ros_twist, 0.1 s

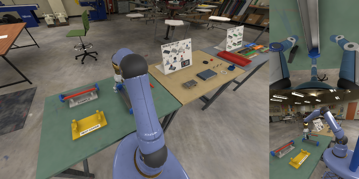R 557 -62 962, 0 -1 -100, 58 81 -1, 98, tips 0 -57 147, 49 28 147, -49 28 147. Base. Camera 11 113 1529, 61 -33 -72, -48 -88 0

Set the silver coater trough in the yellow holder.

twist: {linear: {x: -0.121, y: 0.009, z: 0.011}, angular: {x: 0.00, y: 0.05, z: 1.26}}
gripper: {position: 0.098}
thumb: {thumb_x: 0.000, thumb_y: 0.000, thumb_z: 0.000}
index: {index_x: 0.000, index_y: 0.000, index_z: 0.000}
middle: {middle_x: 0.000, middle_y: 0.000, middle_z: 0.000}
cmd_vel: {linear: {x: 0.000, y: 0.000}, angular: {z: 0.00}}
